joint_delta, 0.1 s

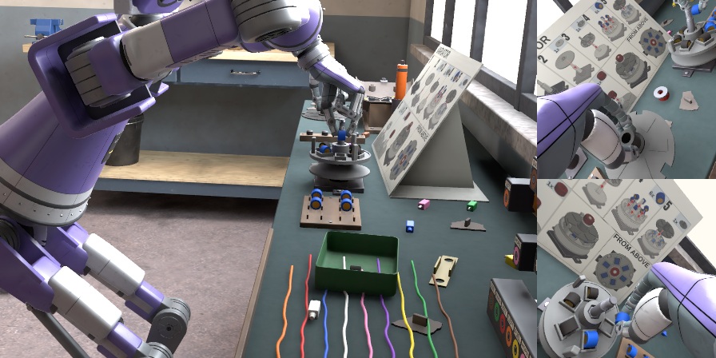R joints 149 21 -102 114 73 -88 92, 501 -6 124, -1 -14 -99, 100 -2 0, 2, tips 15 35 124, 16 60 125, 7 44 63, -10 42 56. L joints 103 85 -55 118 93 -66 3, 474 308 113, 0 0 -100, -87 50 0, 16, tips 15 -30 124, 23 -61 126, 7 -61 125, -10 -43 55. Torso joints 300. Base. Camera 448 -1292 400, -7 96 -29, 100 7 2

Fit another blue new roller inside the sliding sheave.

R490497494503488502512498t501510497i501491497m500500500r500500500 L500501501500502500499485t501480493i499509496m499512494r500500500 B500500500
